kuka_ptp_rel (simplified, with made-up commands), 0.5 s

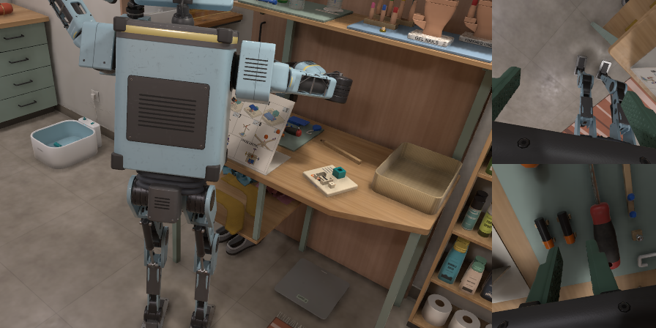R joints 77 62 -74 101 -103 86 -18, 443 -368 100, -5 -1 -100, 83 -55 -4, 27. L joints -13 135 39 119 -54 74 -130, 379 261 358, 0 0 -100, 0 -100 0, 110. Torso joints 485. Base. Camera -1281 -305 900, 85 4 -53, 10 -99 8

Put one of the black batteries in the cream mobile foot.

R: PTP_REL {A1 -0.79, A2 2.00, A3 0.03, A4 5.25, A5 -2.21, A6 -1.77, A7 1.52}
L: PTP_REL {A1 0.09, A2 -0.06, A3 -0.02, A4 0.10, A5 -0.01, A6 0.01, A7 0.04}
